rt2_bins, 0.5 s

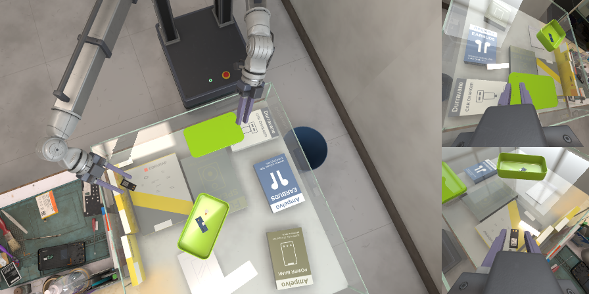R 770 -522 49, 45 43 -78, 69 -72 0, 39. L 712 -101 57, 54 -39 -75, 4 -88 48, 18. Camera 998 -280 1013, -23 8 -97, 36 93 0

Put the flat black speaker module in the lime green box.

0 128 128 124 128 128 128 131 129 128 124 128 128 128 199
